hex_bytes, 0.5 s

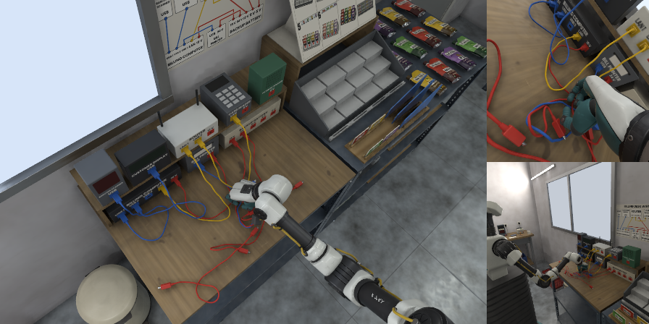R 40 1127 488, 1 100 1, -91 0 42, 4, tips 17 33 106, 18 61 107, 7 44 74, -10 40 66, -21 39 59. Base. Camera 1967, 4 86 51, 100 -5 0

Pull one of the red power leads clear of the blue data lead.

8087CC870800800800F4F800800800800800800800800800800800800800800800800800800
